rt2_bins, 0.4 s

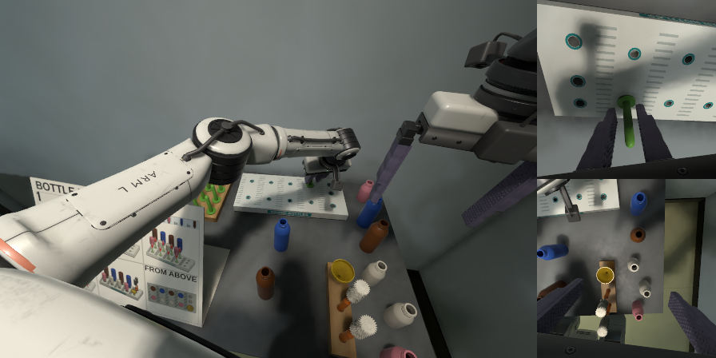R 418 -140 312, 0 0 -100, 0 -100 0, 128. L 675 49 73, 40 22 -89, -49 87 0, 29. Base. Head 20 44. Camera 147 28 561, 67 25 -70, 34 -94 0

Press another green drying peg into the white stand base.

0 128 128 128 128 128 128 0 99 138 178 123 137 136 196 128 128 128 128 128
